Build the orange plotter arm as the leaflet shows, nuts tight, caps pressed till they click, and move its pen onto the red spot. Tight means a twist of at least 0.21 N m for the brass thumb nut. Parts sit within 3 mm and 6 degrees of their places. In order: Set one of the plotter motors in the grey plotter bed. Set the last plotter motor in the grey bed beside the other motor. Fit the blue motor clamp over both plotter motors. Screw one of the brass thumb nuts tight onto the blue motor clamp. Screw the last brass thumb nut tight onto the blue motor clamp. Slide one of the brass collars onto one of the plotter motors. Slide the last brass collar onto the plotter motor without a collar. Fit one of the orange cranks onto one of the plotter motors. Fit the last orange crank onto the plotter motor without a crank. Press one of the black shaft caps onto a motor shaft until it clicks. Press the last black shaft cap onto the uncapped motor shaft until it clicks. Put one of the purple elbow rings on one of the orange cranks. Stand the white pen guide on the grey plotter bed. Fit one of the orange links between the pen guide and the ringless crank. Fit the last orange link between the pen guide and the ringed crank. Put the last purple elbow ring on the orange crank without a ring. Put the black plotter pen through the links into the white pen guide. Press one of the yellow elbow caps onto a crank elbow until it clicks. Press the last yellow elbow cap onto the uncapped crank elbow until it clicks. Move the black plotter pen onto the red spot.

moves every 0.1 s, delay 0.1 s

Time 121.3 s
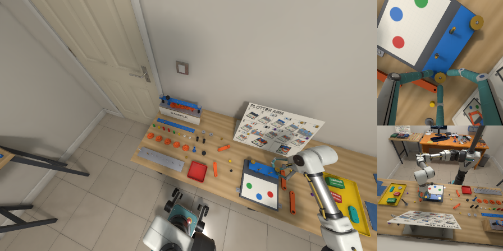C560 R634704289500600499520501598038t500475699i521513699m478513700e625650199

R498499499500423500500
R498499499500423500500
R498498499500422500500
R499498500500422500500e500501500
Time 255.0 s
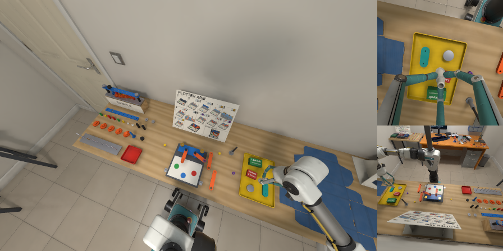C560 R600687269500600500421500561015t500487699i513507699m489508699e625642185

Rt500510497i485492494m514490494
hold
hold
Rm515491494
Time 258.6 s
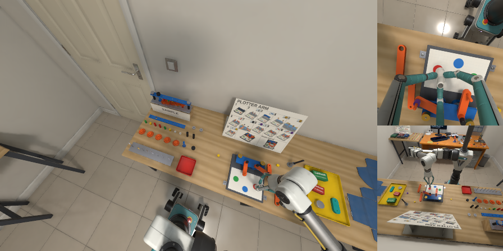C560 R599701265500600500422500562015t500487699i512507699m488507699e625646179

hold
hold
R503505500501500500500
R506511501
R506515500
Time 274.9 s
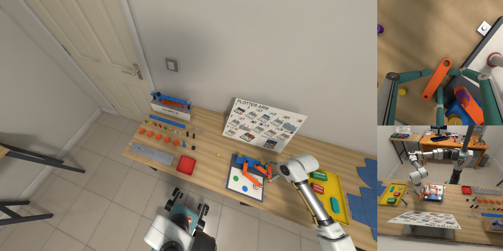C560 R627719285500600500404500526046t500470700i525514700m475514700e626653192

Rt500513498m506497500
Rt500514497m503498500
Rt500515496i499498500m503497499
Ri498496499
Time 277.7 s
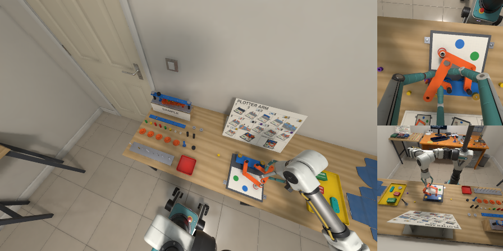C560 R606691279500600500430500571036t500481700i524512700m478514699e626643193

R499504490496502501500
R500508487495503501500
R500508487495503500500
R499509489
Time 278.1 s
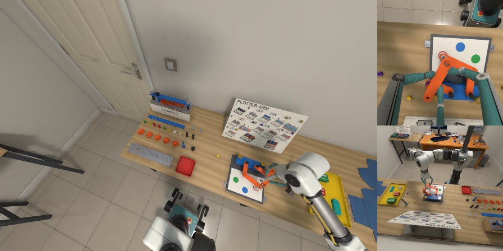C560 R605690273499600496431502573036t500481700i524512700m478514699e625643190

R499509493
R499507497
hold
hold
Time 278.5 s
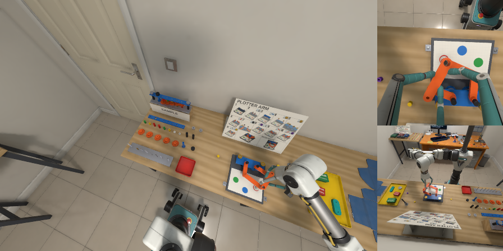C560 R605694271499600494432504573036t500481700i524512700m478514699e625644189

hold
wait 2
R499500500
R499502500
R499504500
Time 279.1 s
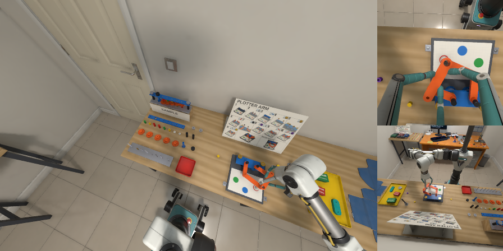C560 R605694271499600494432504573036t500481700i524512700m478514699e625644189

R499504500
R500503501
R501501502500499500500
hold
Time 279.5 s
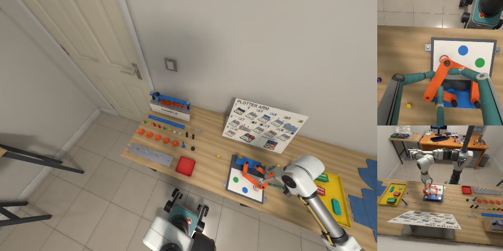C560 R606696271499600494432504573036t500481700i524512700m478514699e625645189

hold
R499501500501500499500
R498503499
R498505499502500499500
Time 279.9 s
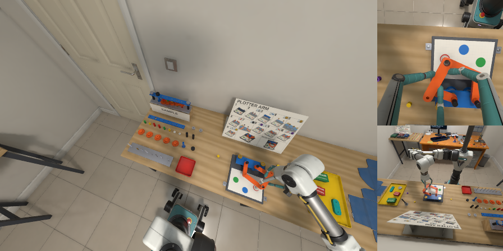C560 R606696272500600494432504573036t500481700i524512700m478514699e625645189

R498505499502500499500
R499505499502500498500
R498505499
R498504499
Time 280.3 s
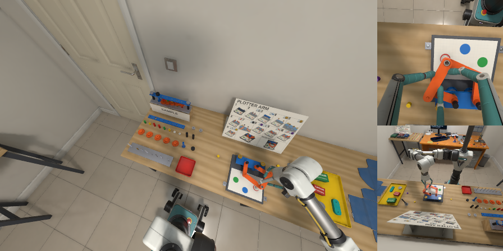C560 R606698272501600496432503573036t500481700i524512700m478514699e625646187

hold
R499500500
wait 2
Rt500507498i499501500m499500500
R499499500t500501500i499500500m500500501
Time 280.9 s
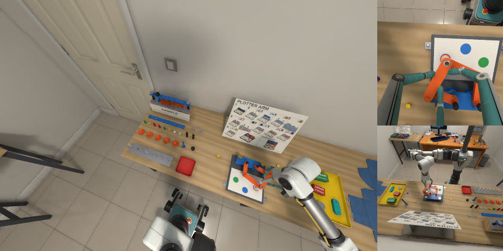C560 R606699272501600496432504573036t500481700i524512700m478514699e625646187

Rt500499500i501500500m499500500
Rt500498500i502499500m499499500
Rt500498500i503500500m497500500
Rt500497500i503501500m496501500
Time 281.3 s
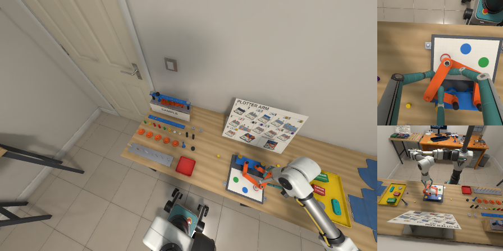C560 R606699272501600496432504573038t500479700i525513700m478515699e625646187

Rt500487500i508504500m490504500
Ri508505500
Rt500492499i507505499m495502500
Ri502503499m500500501
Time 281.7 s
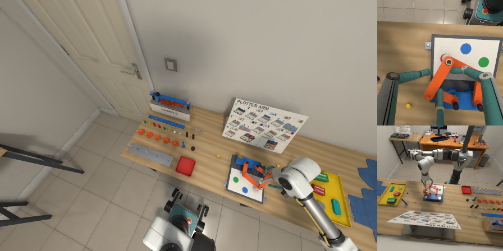C560 R606699272501600496432504573057t500468700i531516700m469518699e625646187

Ri499501500m502499500
Rm503498500
Ri498499501
Rt500501500i497498500
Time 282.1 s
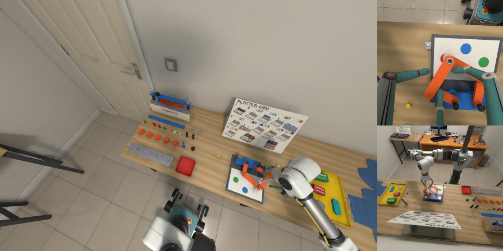C560 R606699272501600496432504573058t500466699i532519699m470517699e625646187

R499497499i497498500
R500488499
R505478499500501500500
R521475497500504500500
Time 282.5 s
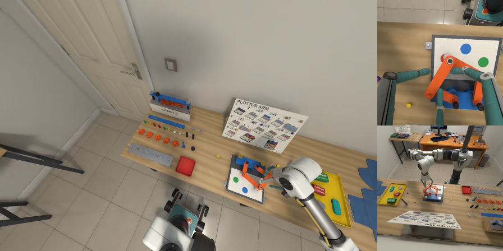C560 R607697272501600496432504573055t500467699i529517700m471517699e625646187

R539480494501509500500
R558490491501515499500e499501484
R571499488501521499500e499504483
R577506488501524499500e499505485
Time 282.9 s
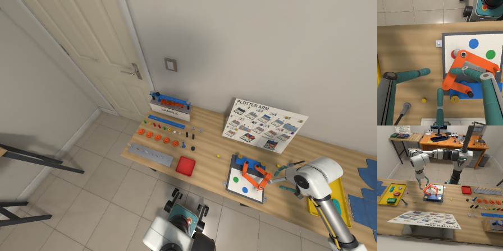C560 R623692270501600497443503582055t500467699i529517700m471517699e625646184

R579510488502525499500e500507491
R578516488502526499500e500507494
R575520488502526499500e501507500
R564525489501526499500e500507500
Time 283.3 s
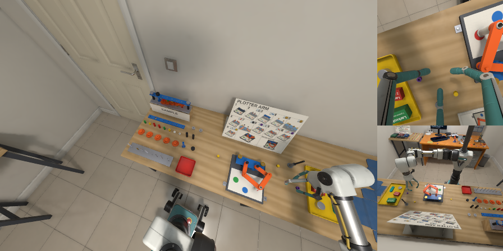C560 R645696267500600498465501594055t500467699i529517700m471517699e625647181

R552529491501525499500
R536529494501521498500
R524525495501516498500
R512517497
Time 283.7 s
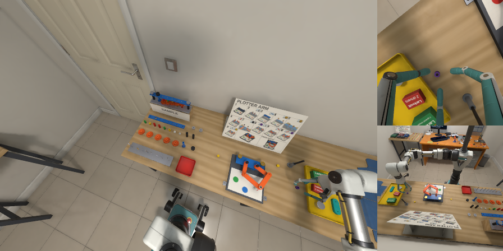C560 R662706265499600499491500600055t500467699i529517700m471517699e625649182

R505508498
hold
hold
R498499500500500500500
hold
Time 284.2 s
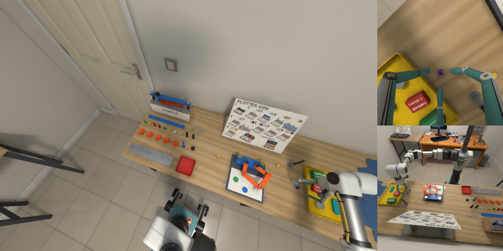C560 R665709264500600500496500600055t500467699i529517700m471517699e625651181

R498503500t500505500i495497500m505497500
R498512501t500510500i490494500m510495500
R499520501t500511500i490494500m510494500
R499523501t500503500i495497499m505497499
R499518500t500500501i499499500m501499500
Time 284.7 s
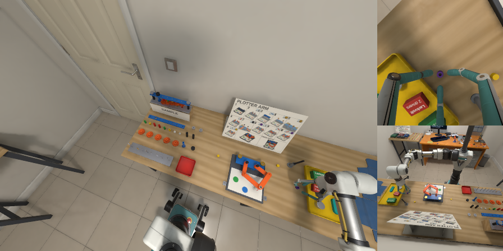C560 R665713265500600500496500600035t500476699i521512700m479512699e625652182

R498510500t500501500i498499500m502499500
R498504499t500508498i491495498m509495498
Rt500502500i498499500m501499500
Rt500506499i493496498m506496498
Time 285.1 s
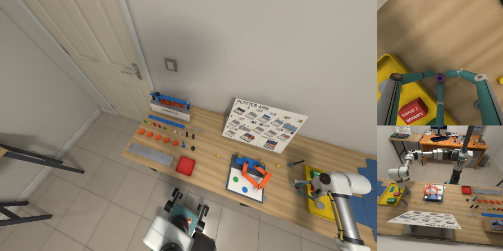C560 R665718265500600500496500600027t500479699i516510699m483510699e625653181

Rt500497501i505503501m496502501
Ri504502501m497502501
hold
hold
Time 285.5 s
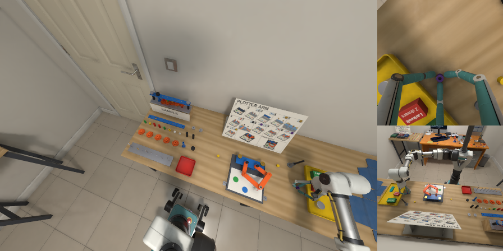C560 R665718265500600500496500600026t500480699i516509699m484509699e625653181

R498497500
hold
hold
Rt500504500i496498500m504498500
hold
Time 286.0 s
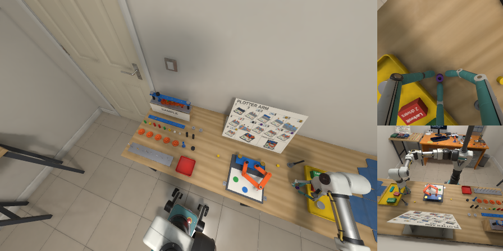C560 R664718265500600500496500600029t500479699i518510699m482510699e625653181

Rt500505500i496498500m504498500
Rt500504500i496498500m504498500
Rt500504500i496498500m504498500
Rt500504500i496498500m504498500
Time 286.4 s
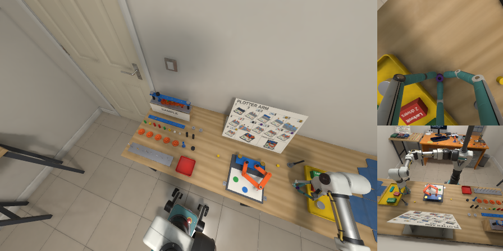C560 R664718265500600500496500600018t500485699i513508699m487508699e625653181

Rt500500501i500499500m499500500
Rt500505498i494496497m506496497
Rt500510496i487492495m513492495
Rt500514495i483490493m518490493
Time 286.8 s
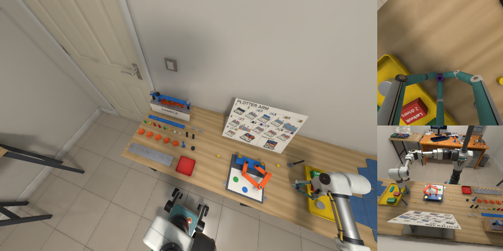C560 R664718265500600500496500600014t500486699i511506699m489507699e625653181

Rt500513495m516490493
hold
hold
R496486500500501500500
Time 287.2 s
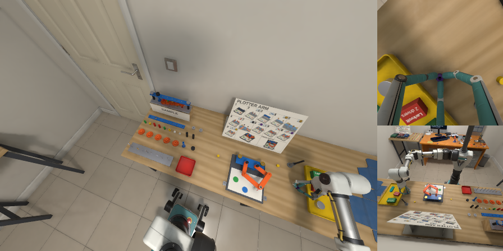C560 R664718265500600500496500600012t500487699i510506699m490507699e625653181

R492472501500502500500
R481455504500505500500
R468446506500507500500
R449448510500509500500e500486504
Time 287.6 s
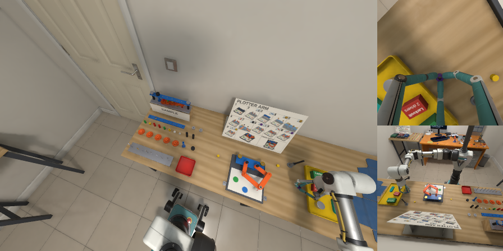C560 R662711265500600500498500600012t500487699i510506699m490507699e625652181

R433456513500510500500e500488504
R420468516500510500500m514489494e500489506
R413478517499511501500e500491508
R410484518500511501500
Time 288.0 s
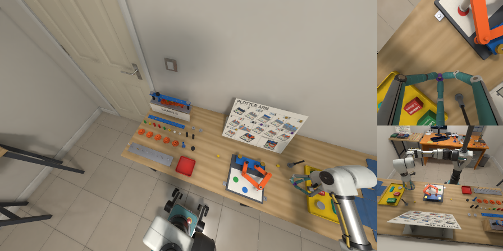C560 R644696269501600500509499600012t500487699i510506699m490507699e625647182

R408486518500511501500
R408487518500511501500
R410488518500511501500e500488530
R417489517500511502500e499487532
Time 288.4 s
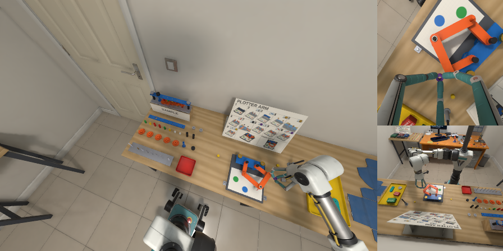C560 R612692276501600500523500597012t500487699i510506699m490506699e625644191

R426490514500510502500e497486533
R440491511500509502500e497488527
R454493508500507501500
R472495505
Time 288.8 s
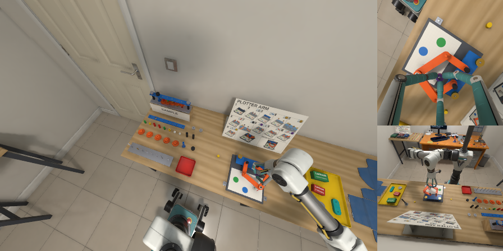C560 R591688280500600500532500595012t500487699i510506699m490506699e624639198

R485498502
hold
hold
hold
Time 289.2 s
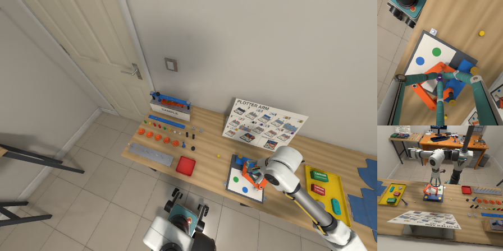C560 R584688281500600500536500593012t500487699i510506699m490506699e624638202

hold
R493505500
R488511500i485489493m514488493
R487516500
R490516500
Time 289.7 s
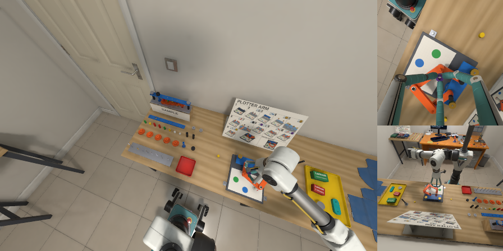C560 R582690281500600500536500593012t500487699i510506699m489506699e624638203

R494511500
hold
hold
hold
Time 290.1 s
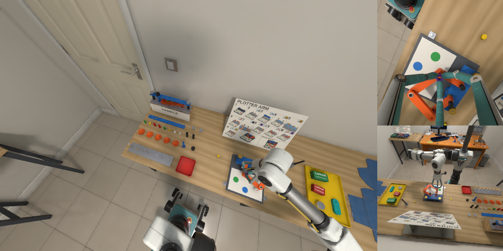C560 R580694282500600500536500593012t500487699i510506699m489506699e624640203

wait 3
R498501499i486489494m515490494
R498503499
R498505499
R499505500
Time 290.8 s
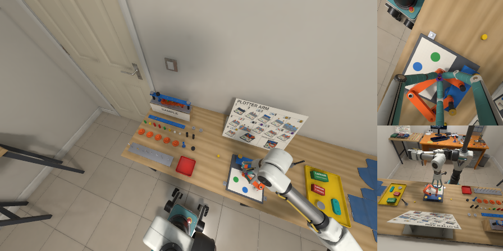C560 R580694281500600500536500593012t500487699i510506699m490506699e624640203

R499505500
R499505500
R499506499
R499506499
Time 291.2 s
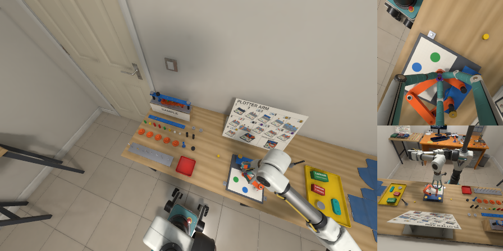C560 R580697282500600500536500593012t500487699i510505699m490506699e624641203

R499506499
R498505500
R498503500
hold
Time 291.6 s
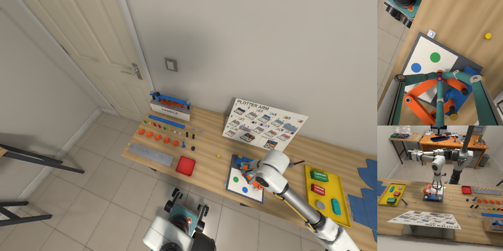C560 R581699281500600500536500593012t500487699i510505699m490506699e625642203

hold
Rm514489494
hold
hold
R499500499
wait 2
R498499500t500506498i493495497m507494497
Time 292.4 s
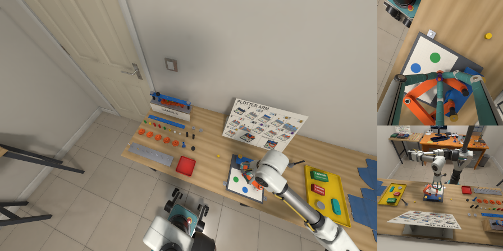C560 R580699281500600500536500593013t500486699i511506699m490506699e625643203

Rt500499500i499500500m500500501
Ri501500500m499500500
Rt500499500i501501500m499501500
Rt500498500i502501500m498501499
Rt500497500i502501500m498501500
Rt500495500i505503500m495503500
R499498499i505503500
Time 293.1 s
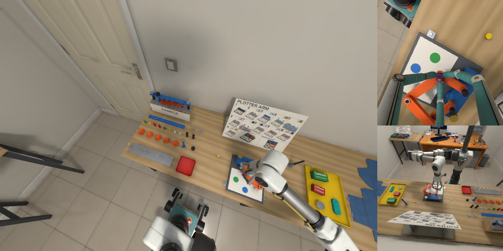C560 R580700281500600500536500593020t500482699i513507699m487508699e625643203

Rm495503500
hold
R499498499
hold
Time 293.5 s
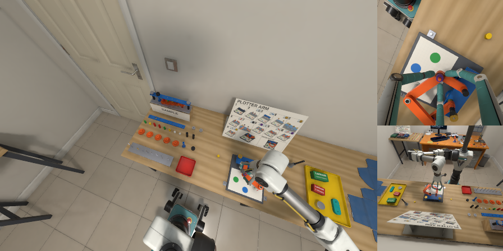C560 R580699281500600500536500593029t500479699i518510699m482511699e625643203

hold
R503487500
R510477502
R528471506t500500501m501499501
R548474509
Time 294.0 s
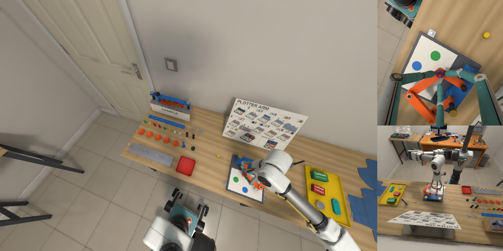C560 R583695282500600500536500593029t500479699i518510699m481511699e625642202

R567480513499499500500e501500491
R579485515e501502494
R585488516500498499500e500500500
R588491517
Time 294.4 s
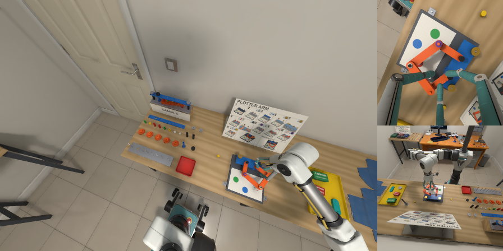C560 R604689286499600500535501594029t500479700i518510699m482510700e625641200

R589492517
R589492517500499498500
R588492517500498498500
R586492516e493493534
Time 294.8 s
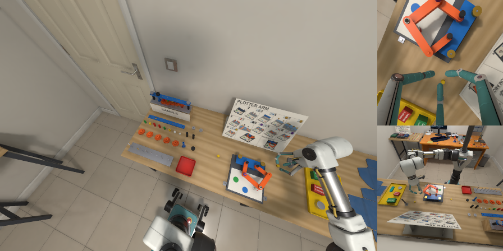C560 R633687292499600500533501594029t500479700i518510699m482510700e624641203

R579493515
R570493513500499498500
R556494511
R542495508501499498500
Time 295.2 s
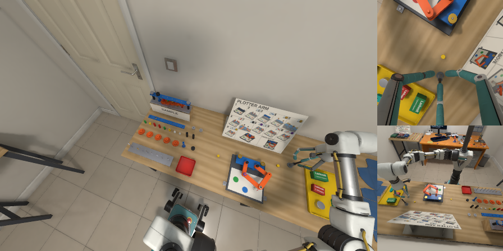C560 R658685297498600499532501595029t500479700i518510699m482510700e621639215

R525496505
hold
hold
hold
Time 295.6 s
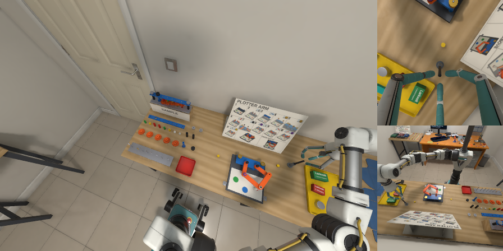C560 R667684299499600500531500595029t500479700i518510699m482510700e618637224

hold
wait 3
R497499499
hold
R497499499
